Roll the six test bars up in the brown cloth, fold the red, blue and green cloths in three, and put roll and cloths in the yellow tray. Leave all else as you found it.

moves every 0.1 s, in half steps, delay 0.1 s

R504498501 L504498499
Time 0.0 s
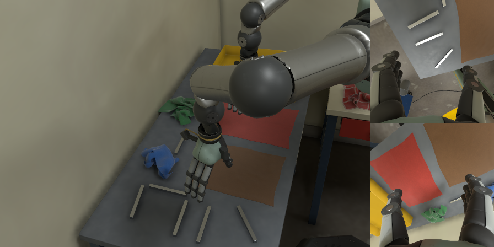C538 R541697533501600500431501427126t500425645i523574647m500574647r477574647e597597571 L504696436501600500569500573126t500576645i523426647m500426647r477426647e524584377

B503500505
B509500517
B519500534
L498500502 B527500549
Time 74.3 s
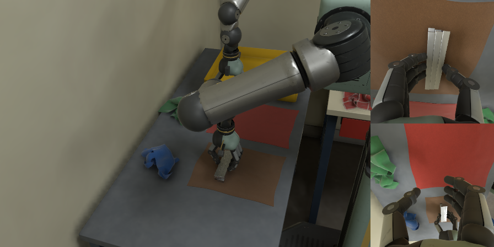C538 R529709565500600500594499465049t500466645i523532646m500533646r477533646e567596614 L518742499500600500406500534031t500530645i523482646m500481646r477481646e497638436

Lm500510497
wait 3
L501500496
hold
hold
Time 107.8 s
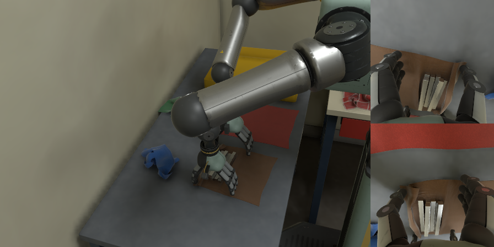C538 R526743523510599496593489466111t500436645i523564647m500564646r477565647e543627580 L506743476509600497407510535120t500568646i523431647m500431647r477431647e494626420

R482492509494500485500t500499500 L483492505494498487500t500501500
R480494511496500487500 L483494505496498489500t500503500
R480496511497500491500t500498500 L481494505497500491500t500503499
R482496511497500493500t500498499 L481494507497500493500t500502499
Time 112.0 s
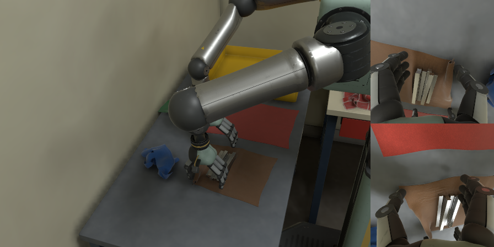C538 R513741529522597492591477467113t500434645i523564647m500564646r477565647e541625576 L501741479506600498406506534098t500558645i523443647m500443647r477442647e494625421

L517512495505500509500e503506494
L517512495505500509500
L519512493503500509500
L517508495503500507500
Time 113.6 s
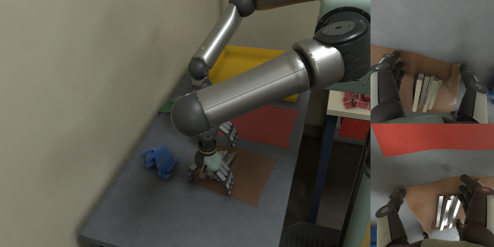C538 R513741529522597492591477467112t500434645i523564647m500564646r477565647e541625576 L503745478502600499406502534126t500574645i523427646m500429647r477429647e495628420

Lt500503499
Lt500499500i500501500
hold
L502500500t500498501
L500500500t500498501
Rt500499500
L502500500t500497501
hold
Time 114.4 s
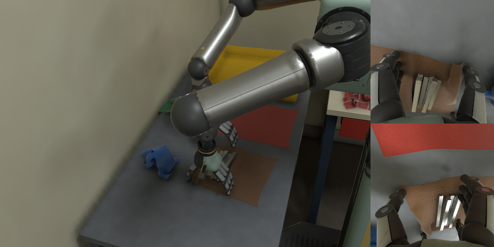C538 R513741529522597492591477467113t500434645i523564647m500564646r477565647e541625576 L502745478501600499406502534126t500575644i523428647m500429647r477428647e495628420

Lt500497501
L500500500500502498500
L496498499498504498500
L490498498499508496500t500497501
L486496498497512493500
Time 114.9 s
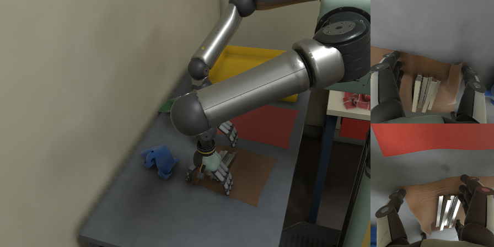C538 R513741529522597492591477467113t500434645i523564647m500564646r477565647e541625576 L501745478503600499407503537126t500573645i523428647m500429647r477428647e495627420

L482496497497512491500t500498501
L480498499499510494500
Rt500499501 L478498500499510496500
L477500502499508496500
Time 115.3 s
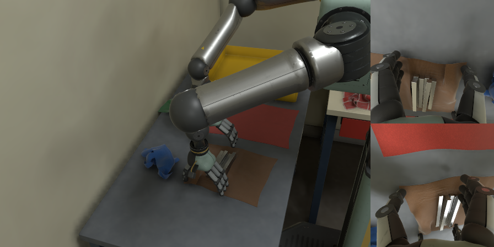C538 R513741529522597492591477467113t500434645i523564647m500564646r477565647e541625576 L496744478507600498411507545125t500572645i523428647m500429647r477428647e494625421

L481500503498506498500
L486500502498506498500
L492500501
Rt500499499
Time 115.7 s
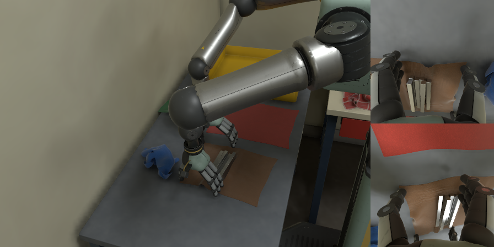C538 R513741529522597492591477467113t500434646i523564647m500564646r477565647e541625576 L493744478507600497413508548125t500571645i523428647m500429647r477428647e494625423

Lt500501500
Rt500499499
hold
Rt500499499 L498502500
L496502497
L495500495
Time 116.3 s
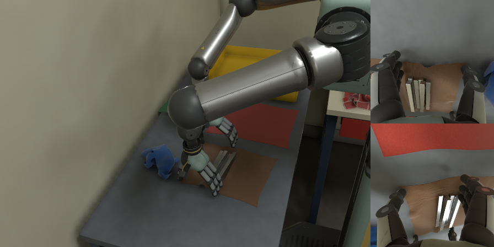C538 R513741529522597492591477467113t500434645i523564647m500564646r477565647e541625576 L493744478507600498413508548126t500573645i523428647m500429647r477428647e494625423

L493500493
L495502493
hold
hold
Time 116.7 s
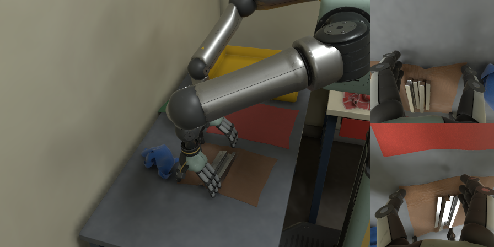C538 R513741529522597492591477467113t500434644i523564647m500564646r477565647e541625576 L491744477507600498413507549126t500573645i523428647m500429647r477428647e494624422

hold
R504484501500500500500t500504500i500497500m500496500r500497500 L502490498498500498500t500497500i500504500m500503500r500503500
R504470501502498502500t500508501i500494500m500493500r500493500 L504476499t500494500i500507500m500507500r500506500
R503460509501492508500t500511501i500491500m500490500r500490500 L508462503t500491500i500510500m500510500r500509500
R506460515500482510500t500510500i500489500m500489500r500489500e502460525 L513454506498498498500t500490500i500510500m500510500r500510500
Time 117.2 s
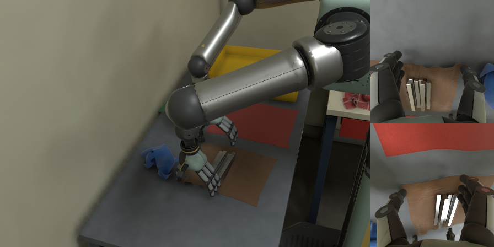C538 R513737529521598493592478468104t500438645i523560647m500560646r477561647e541622579 L492741477508600497413508549117t500569646i523434647m500434647r477433647e493622421

R506466525500474512500t500508500i500489500m500488500r500489500 L523460518500496500500t500491500i500511500m500510500r500511500
R505478529500470510500t500506500i500489500m500488500r500489500 L536472528501494504500i500511500m500511500r500511500
R503484533500468510500t500505500i500489500m500488500r500488500 L541482533501494506500t500494499i500505500m500510500r500510500e496496524
R503486533500466512500t500506500i500489500m500495500r500489500 L541488535501494506500t500494499i500505500m500504500r500504500
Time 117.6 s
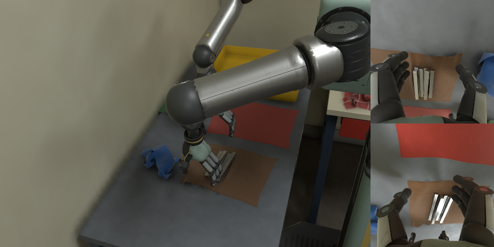C538 R514730536513599496599487490079t500447645i523546647m500544646r477546647e542614584 L498733482506600498411506545093t500559646i523447647m500448647r477447647e492620422

R502484535500466512500t500508500i500495500m500495500r500495500 L540494539501496504500t500493499i500504500m500503500r500504500
R504482537498466510500t500509500i500495500m500496500r500496500 L540500539501496504500t500502500i500502500r500501500
R505478543501466508500t500510500 L538504541501496504500t500494501i500506500m500507500r500506500
R506474550501466508500t500502500i500496500r500496500e522480538 L540504541501496504500t500500499i500501500m500501500r500501500
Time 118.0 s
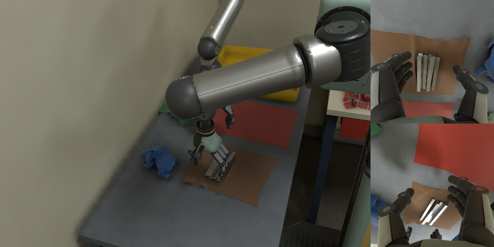C538 R514727544505600498599495515066t500455645i523539647m500539646r477539647e546608591 L506733490503600499409503542086t500555645i523451647m500451647r477451647e492622430

R505474554501466508500i500499500r500499500e531486546 L538504541501498504500t500495500
R505474554501468506500t500501500e528482539 L536504539501498504500t500493500i500502500m500501500r500502500
R505478543501474506500t500503500i500499500m500499500r500499500e520478528 L529504533t500498500i500499500m500499500r500499500
R503484529501480504500t500511499i500495500m500495500r500495500e515486519 L523504522502498502500
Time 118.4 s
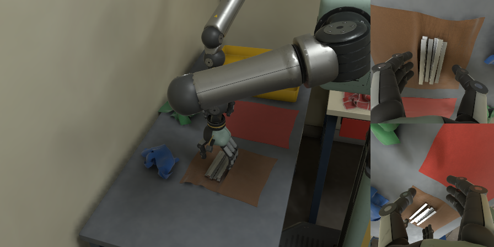C538 R514722554501600499593499536064t500456645i523538647m500538646r477538647e552603600 L513734498500600500409500541080t500550645i523452647m500453647r477452647e493625438

R502490514t500502500i500501500m500500501r500501500e505496509 L513502508
Rt500501500i500501500m500501500r500501500
R500498498500500500500 L500498498
hold
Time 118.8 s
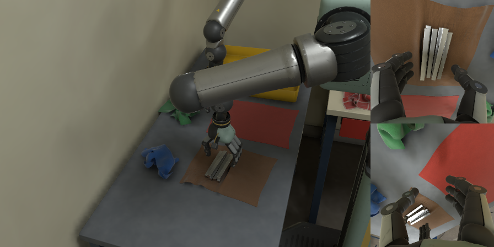C538 R514721557500600500591500542059t500461645i523537647m500538647r477537647e553602601 L515735500500600500408500540081t500550645i523451647m500452647r477451647e493626439

hold
hold
L500508500
L500520500498500498500
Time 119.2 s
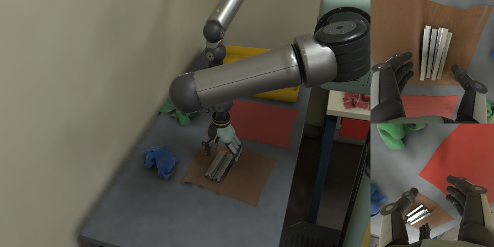C538 R514721557500600499591500542060t500461645i523537647m500538647r477538647e553602601 L514736500500600500408500540081t500551645i523451647m500452647r477451647e494626440

L498532500
L496538501498500498500
L498534500
L500522500500502498500
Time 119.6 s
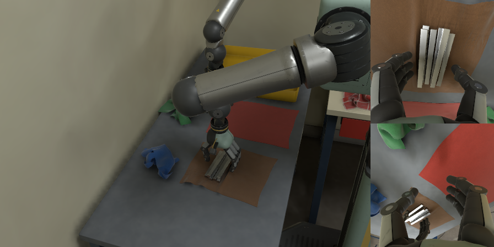C538 R514721557500600500591500542060t500461645i523537647m500538647r477538647e553602601 L514743501502600499409502540081t500551645i523451647m500452647r477451647e495631441

L502512500
hold
L500498498
hold
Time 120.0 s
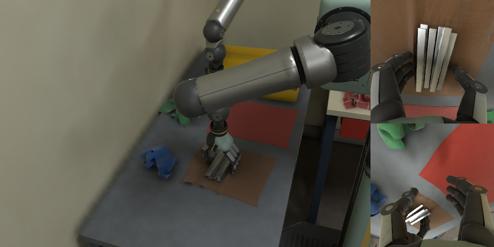C538 R514721557500600500591500542060t500461645i523537647m500538647r477538647e553602601 L513744501502600499409502541081t500551645i523451647m500452647r477451647e495632442

Lt500498500i500501500m500501500r500501500
Lt500495500i500505500m500505500r500504500
Lt500492500i500508500m500508500r500508500
Lt500489500i500511500m500511500r500510500
Li500512500m500511500r500511500
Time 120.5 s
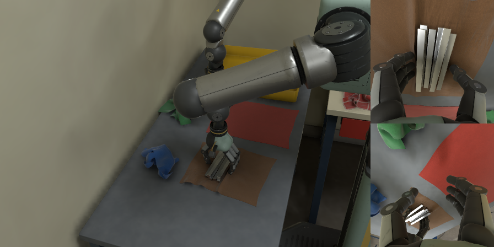C538 R514721557500600500591500542060t500461645i523537647m500538647r477538647e553602601 L513744501502600499409502541065t500543645i523460647m500460647r477459647e495631441

Lt500493500i500512500m500512500r500512500
Lt500493500i500510500m500510500r500511500
Lt500491500i500505500m500505500r500505500
Lt500495500i500504500m500504500r500505500
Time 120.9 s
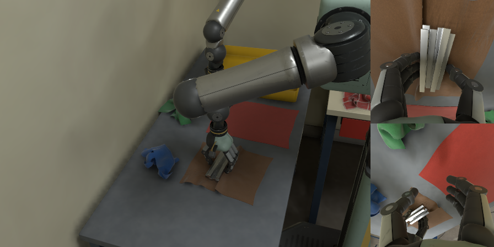C538 R514721557500600500591500542060t500461645i523537647m500538647r477538647e553602601 L513744501502600499409502541049t500536645i523470647m500469647r477469647e495631441

Lt500498499m500502499r500503499
Lt500495499i500505499m500505499r500506499
Lt500490498i500507499m500507499r500507499
Lt500488498m500508499r500508499
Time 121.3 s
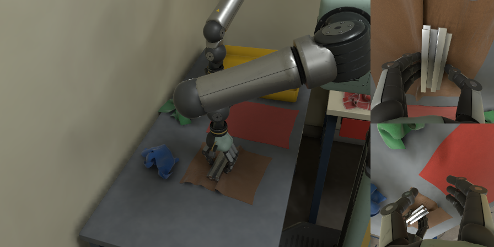C538 R514721557500600500591500542060t500461645i523537647m500538647r477538647e553602601 L513744501502600499409502541046t500534645i523472647m500471647r477470647e495631441

L502498500i500507499
hold
Lt500488497r500507498
hold
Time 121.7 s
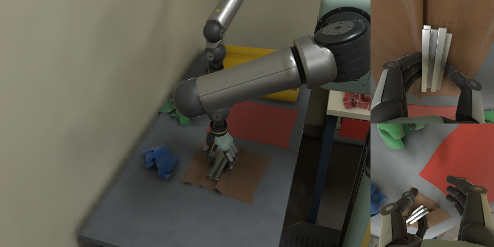C538 R514721557500600500591500542060t500461645i523537647m500538647r477538647e553602601 L514744501502600499409503541045t500534645i523472647m500472647r477471647e495631442

hold
hold
hold
hold
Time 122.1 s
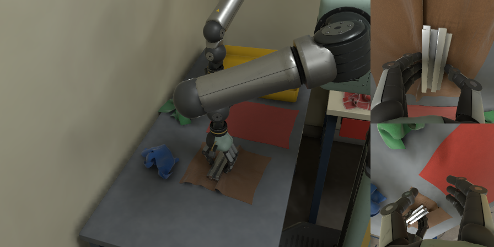C538 R514721557500600499591500542060t500461645i523537647m500538647r477538647e553602601 L513744501502600499409503541045t500534645i523472647m500472647r477471647e495631442

hold
hold
hold
hold
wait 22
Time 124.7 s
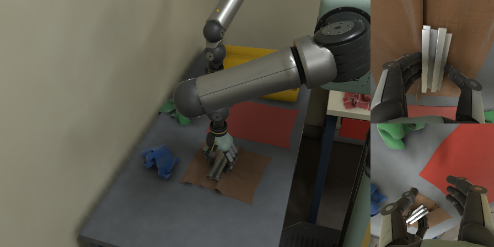C538 R514721557500600500591500542060t500461645i523537647m500538647r477538647e553602601 L513744501502600499409503541045t500534645i523472647m500472647r477471647e495631442

hold
hold
hold
Lt500488498
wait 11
L500500500503500507500t500491498i500504499m500505499r500505499
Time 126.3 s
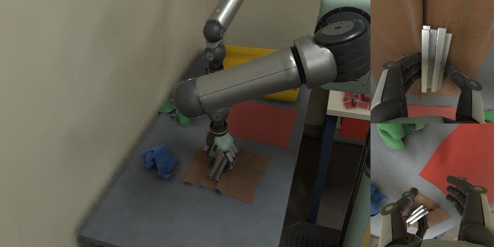C538 R514721557500600500591500542060t500461645i523537647m500538647r477538647e553602601 L513744501502600499409502541045t500534645i523472647m500472647r477471647e495631441

L500500502504500511500t500501500i500494500m500494500r500494500
L504500501503500509500t500513500i500483500m500483500r500483500
L507502497501500504500t500517500i500479500m500479500r500480500
L509500495t500517500r500484500
